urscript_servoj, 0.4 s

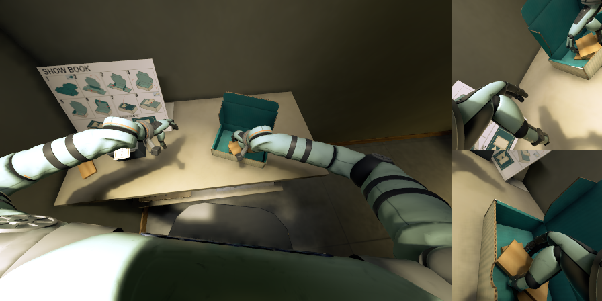R joints 51 33 -68 102 45 -70 69, 447 -10 28, 0 0 -100, 83 56 0, 50, tips 13 6 105, 18 68 105, 3 69 105. L joints 19 72 -32 134 52 -69 70, 404 253 126, 8 -2 -100, -96 26 -9, 73, tips 13 4 104, 18 -82 105, 3 -82 106. Torso joints 274. Base. Head 6 56. Camera 110 8 603, 47 5 -88, 10 -100 -1
servoj([0.8855, 0.5754, -1.1947, 1.7843, 0.7901, -1.2272, 1.2046]) # right
rq_move(97) # right
set_thumb([0.013, 0.006, 0.105]) # right
set_index([0.018, 0.068, 0.105]) # right
set_middle([0.003, 0.069, 0.105]) # right
servoj([0.3264, 1.2614, -0.5661, 2.3385, 0.9087, -1.2050, 1.2242]) # left
rq_move(23) # left
set_thumb([0.013, 0.004, 0.104]) # left
set_index([0.018, -0.082, 0.105]) # left
set_middle([0.003, -0.082, 0.106]) # left
set_torso([0.274])
set_base([0.000, 0.000, 0.0000])
set_head([0.0967, 0.9819])

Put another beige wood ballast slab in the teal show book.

servoj([0.8790, 0.5721, -1.1976, 1.7745, 0.7776, -1.2150, 1.2000]) # right
rq_move(75) # right
set_thumb([0.013, 0.002, 0.104]) # right
set_index([0.018, 0.073, 0.105]) # right
set_middle([0.003, 0.073, 0.105]) # right
rq_move(24) # left
set_middle([0.003, -0.082, 0.105]) # left
